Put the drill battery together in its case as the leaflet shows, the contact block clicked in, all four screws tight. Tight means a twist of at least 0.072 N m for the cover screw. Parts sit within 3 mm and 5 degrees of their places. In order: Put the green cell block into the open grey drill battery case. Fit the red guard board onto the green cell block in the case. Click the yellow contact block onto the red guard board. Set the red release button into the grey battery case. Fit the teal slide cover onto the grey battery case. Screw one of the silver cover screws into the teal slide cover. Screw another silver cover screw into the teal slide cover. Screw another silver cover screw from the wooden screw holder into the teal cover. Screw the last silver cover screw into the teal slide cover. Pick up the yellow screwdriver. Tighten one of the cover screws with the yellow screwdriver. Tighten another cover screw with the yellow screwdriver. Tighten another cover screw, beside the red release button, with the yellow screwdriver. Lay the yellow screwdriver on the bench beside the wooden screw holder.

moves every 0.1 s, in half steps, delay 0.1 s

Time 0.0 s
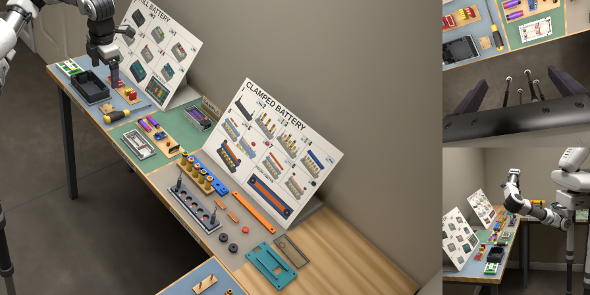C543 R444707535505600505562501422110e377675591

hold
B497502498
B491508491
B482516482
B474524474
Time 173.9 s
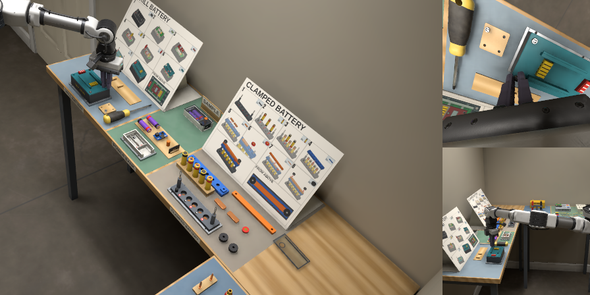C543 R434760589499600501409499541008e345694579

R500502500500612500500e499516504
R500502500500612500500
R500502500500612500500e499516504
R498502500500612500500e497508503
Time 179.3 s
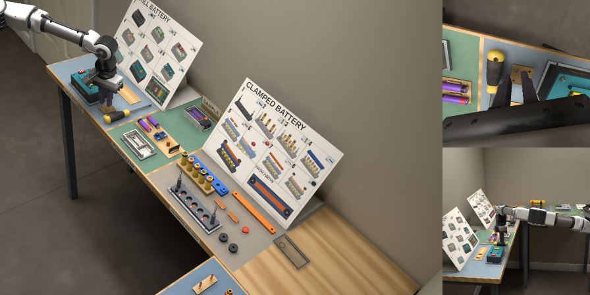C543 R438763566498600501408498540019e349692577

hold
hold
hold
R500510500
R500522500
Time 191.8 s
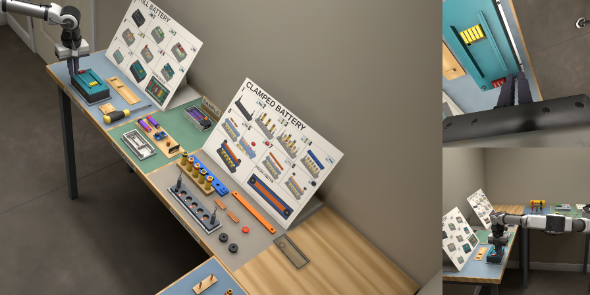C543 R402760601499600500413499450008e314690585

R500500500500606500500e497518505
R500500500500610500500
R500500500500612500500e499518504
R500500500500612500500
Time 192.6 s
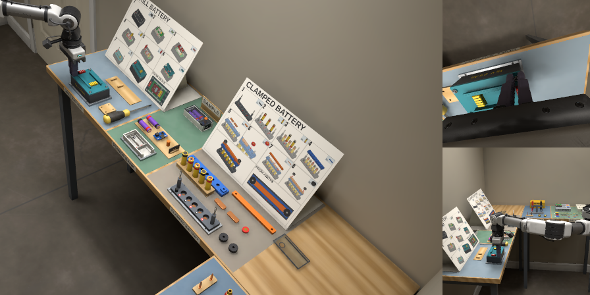C543 R402760601499600500464499593008e313698586

R500500500500610500500e499514502
R500500500500610498500
R500500500500610500500e500510502
R500500500500612500500
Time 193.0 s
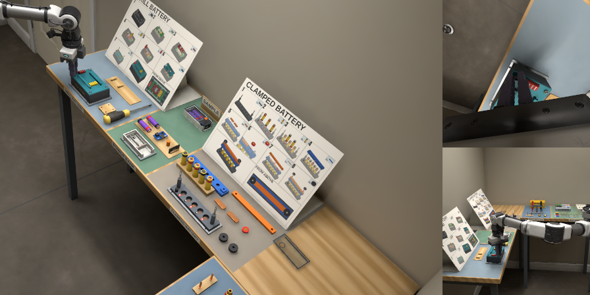C543 R402760601499600500544500590008e312701587

R500500500500612500500e500512502
R500500500500610500500e502508501
R500500500500610500500
R500500500500612500500e498506500
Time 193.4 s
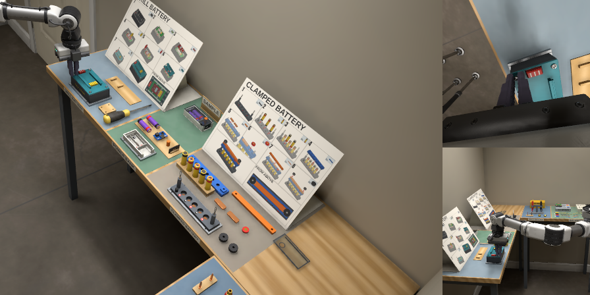C543 R402760601499600500592501538008e313704587

R500500500500612500500
R500500500500610500500e498506500
R500500500500610500500
R500500500500612500500e498508500
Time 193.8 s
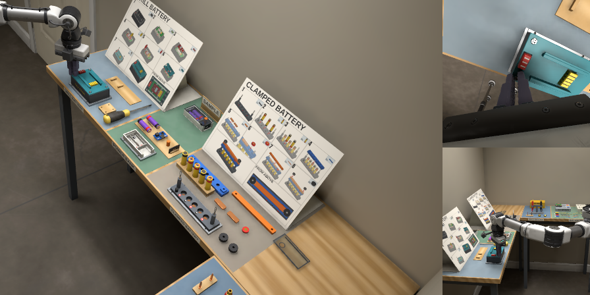C543 R402760601499600500591502457008e313706587

R500500500500612500500
R500500500500604500500e498508500
R500500500500564500500
R500500500500522500500
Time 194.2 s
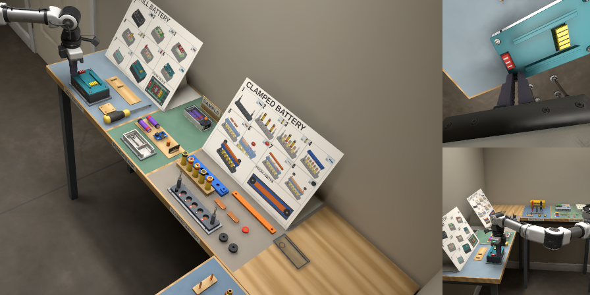C543 R402760601499600501535501406008e313707588

hold
hold
R500500500500500500510
R500500500500500500505
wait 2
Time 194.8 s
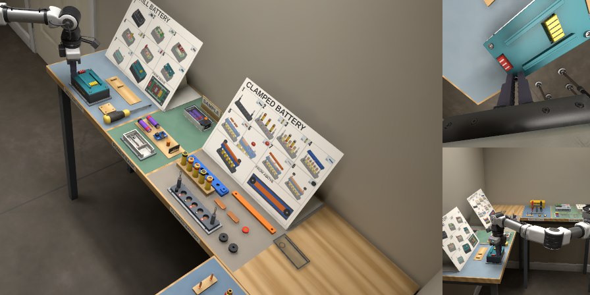C543 R402760601499600501532501405013e313707588

hold
hold
R500494500500492500500
R500484500500476500500
R500482500500450500500e500484498
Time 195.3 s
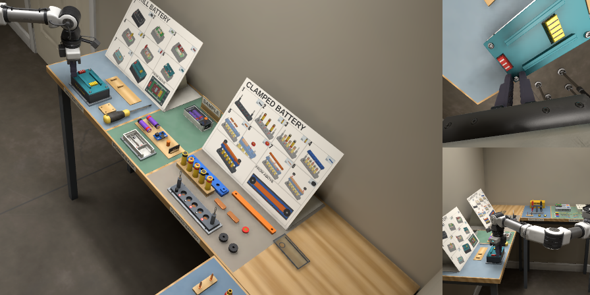C543 R402758601499600501539501408013e313706588

R500492500500420500500e498488499
R500498500500402500500e498490499
R500500500500398500500
R500500500500396500500e498490499
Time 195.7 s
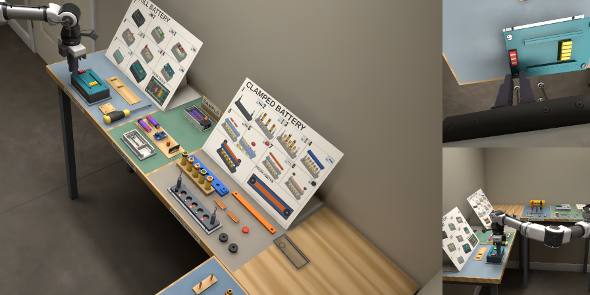C543 R402757601499600501583501444013e313704587

R500500500500396500500
R500500500500396500500e500488498
R500502500498396500500
R500500502500396500500e500488498
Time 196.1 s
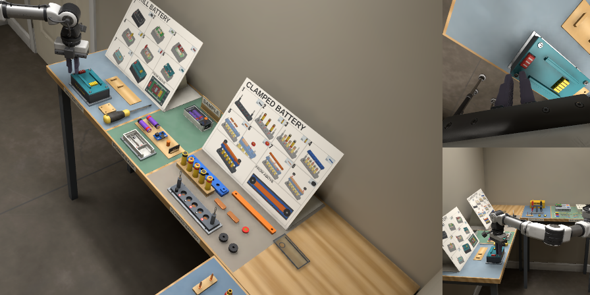C543 R402757601499600500598501518013e313702587

R500498500500396500500
R500498500500396500500e500486498
R500502500500396500500
R500500500500396500500e501484498
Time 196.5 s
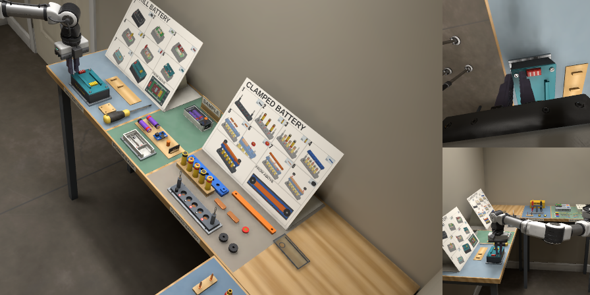C543 R402757601499600500557500582013e313700587

R500500500500396500500
R500498500500396500500e503484497
R500500500498396500500
R500500500498394500500e501482496
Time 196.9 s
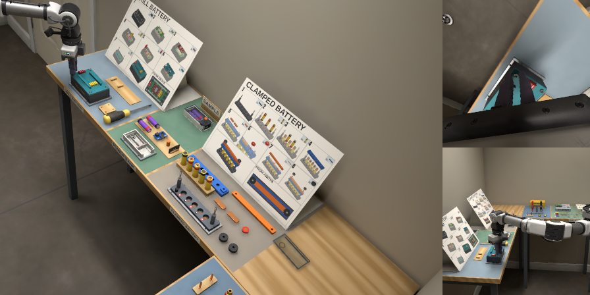C543 R402757601499600500483499599013e313697586

R500500500500394500500
R500500500500396500500e501482496
R500500500500396500500
R500500500500396500500e503480495
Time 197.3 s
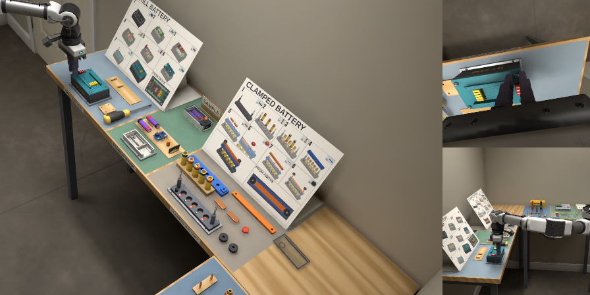C543 R402757601499600500418499558013e313693585

R500500500500396500500
R500500500500396500500e505480495
R500500500498396500500
R500504500500410500500e505484495
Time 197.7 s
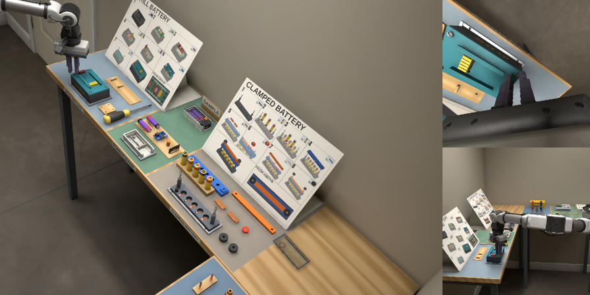C543 R402757601499600500401499484013e314689584

R500516500500436500500
R500518500500464500500
R500508500500486500500
hold
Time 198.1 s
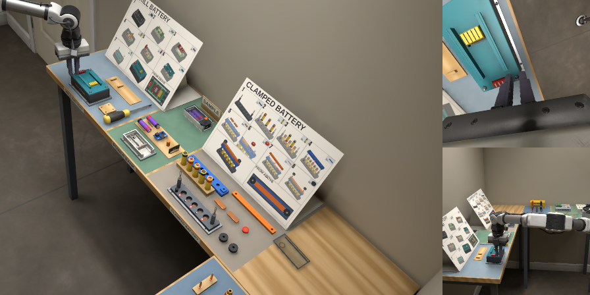C543 R402760601499600500417499445013e314688584

R500500500500500500500
R500500500500500500487
hold
hold
hold
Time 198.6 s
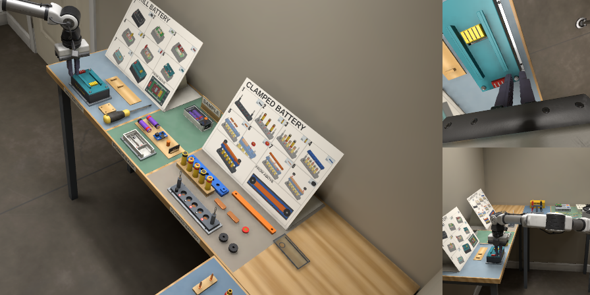C543 R402760601499600500417499445010e314688584

hold
hold
R500500500500524500500
R500500500500568500500e499510504
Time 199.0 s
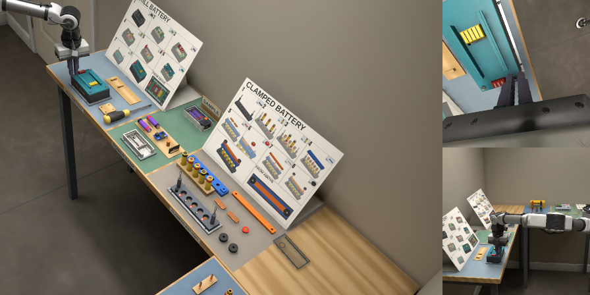C543 R402760601499600500410499457008e314689584

R500500500500600500500
R500500500500610500500e495520505
R500500500500612500500
R500500500500612500500e497518505
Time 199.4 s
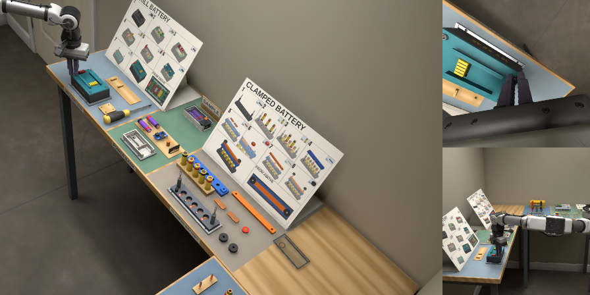C543 R402760601499600500407499537008e313693585

R500500500500610500500
R500500500500610500500e501516504
R500500500500610500500
R500500500500612500500e499514502
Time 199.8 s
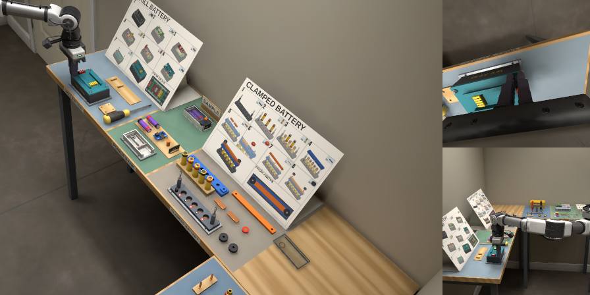C543 R402760601499600500464499593008e313697586

R500500500500612500500
R500500500500610500500e499512502
R500500500500610500500
R500500500500612500500e500512502
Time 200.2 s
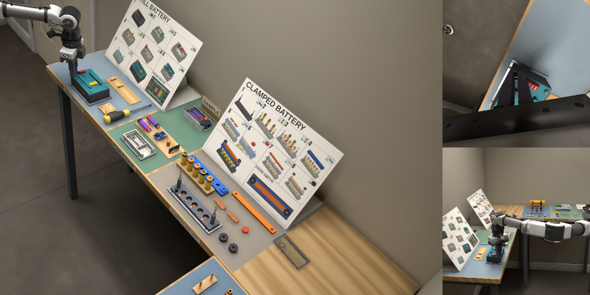C543 R402760601499600500535500594008e313700587

R500500500500612500500
R500500500500610500500e500510502
R500500500500610500500
R500500500500612500500e502508501
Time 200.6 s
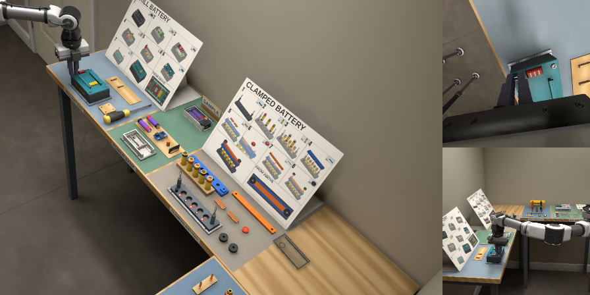C543 R402760601499600500596501528008e313703587

R500500500500612500500
R500500500500610500500e498506500
R500500500500610500500
R500500500500612500500e502510501
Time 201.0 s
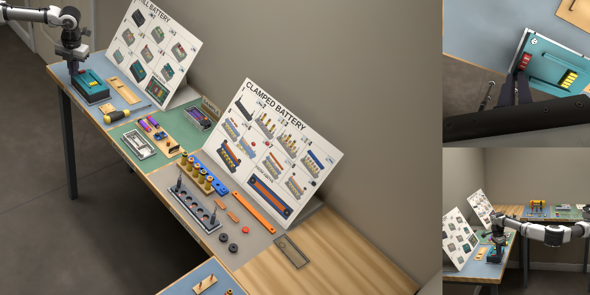C543 R402760601499600501585501448008e313705587

R500500500500612500500e498506500
R500500500500610500500
R500500500500586500500
R500500500500542500500e500500500
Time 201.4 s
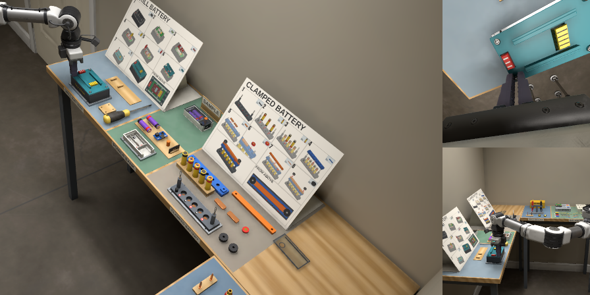C543 R402760601499600501536501407008e313707588

hold
hold
R500500500500500500510
R500500500500500500505
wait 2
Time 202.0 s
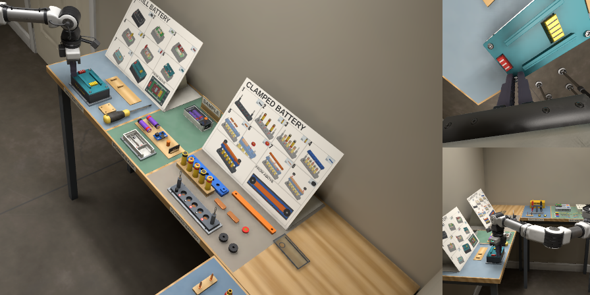C543 R402760601499600500531501405010e313706588

hold
hold
R500498500500498500500
R500490500500484500500
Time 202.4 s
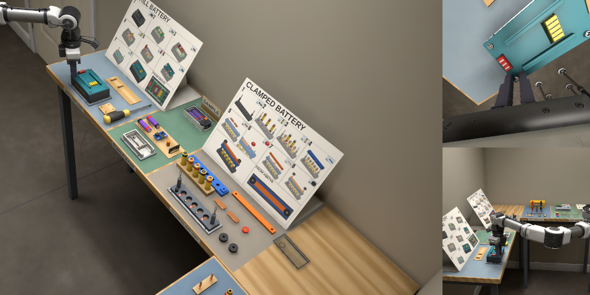C543 R402760601499600500532501405013e313706588

R500482500500464500500
R500486500500434500500e504488499
R500494500500410500500e500486498
R500500500500398500500
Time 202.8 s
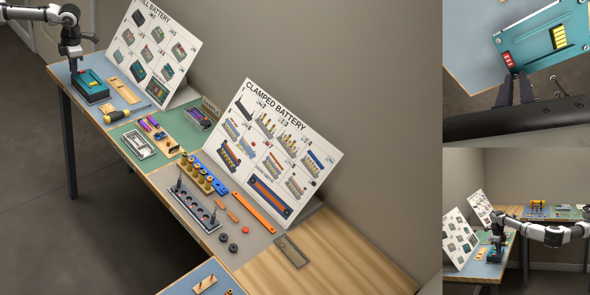C543 R402757601499600500563501423013e313704587

R500500500500396500500e498490499
R500500500500396500500
R500500500500396500500e500488498
R500502500500396500500
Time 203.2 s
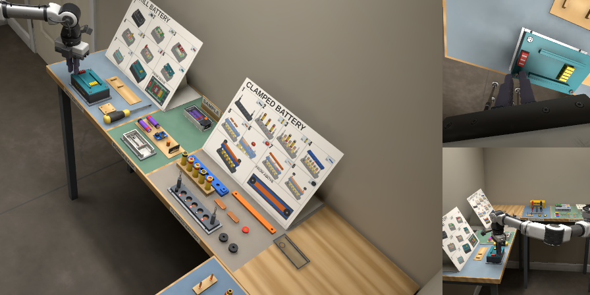C543 R402757601499600500600501499013e313702587

R500500500500396500500e500488498
R500500500500396500500
R500500500500396500500e501486498
R500500500500394500500
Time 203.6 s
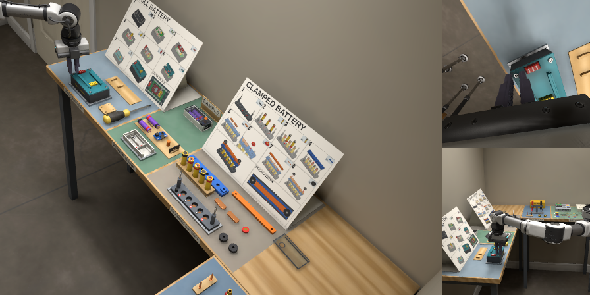C543 R402757601499600500579501562013e313700587

R500498500500394500500e501484498
R500500500498396500500
R500500500500396500500e503484497
R500502500500396500500
